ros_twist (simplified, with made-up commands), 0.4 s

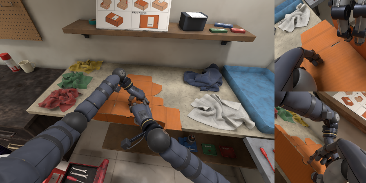R 463 72 910, 46 25 -85, 75 40 53, 26, tips 16 26 125, 24 67 126, 6 67 125, -10 40 64, -22 39 58. L 568 71 838, -19 -1 -98, 3 100 -2, 71, tips 10 -3 124, 24 -89 126, 6 -89 125, -10 -40 60, -21 -40 55. Base. Head 8 44. Camera 129 11 1394, 71 10 -69, 14 -99 0

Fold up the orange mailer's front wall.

right_twist: {linear: {x: -0.002, y: -0.101, z: 0.087}, angular: {x: -0.28, y: 0.56, z: -0.19}}
right_gripper: {position: 0.045}
right_thumb: {thumb_x: -0.002, thumb_y: -0.011, thumb_z: 0.000}
right_index: {index_x: 0.000, index_y: 0.010, index_z: 0.000}
right_middle: {middle_x: 0.000, middle_y: 0.011, middle_z: 0.001}
right_ring: {ring_x: 0.001, ring_y: -0.001, ring_z: 0.002}
right_little: {little_x: 0.000, little_y: 0.000, little_z: 0.000}
left_twist: {linear: {x: 0.000, y: 0.000, z: 0.000}, angular: {x: 0.00, y: 0.00, z: 0.00}}
left_gripper: {position: 0.074}
left_thumb: {thumb_x: -0.001, thumb_y: 0.007, thumb_z: 0.000}
left_index: {index_x: 0.000, index_y: -0.002, index_z: -0.001}
left_middle: {middle_x: 0.000, middle_y: -0.003, middle_z: 0.000}
left_ring: {ring_x: 0.000, ring_y: 0.000, ring_z: 0.006}
left_little: {little_x: -0.002, little_y: -0.002, little_z: 0.002}
cmd_vel: {linear: {x: 0.000, y: 0.000}, angular: {z: 0.000}}
head: {pan: 0.00, tilt: 0.00}
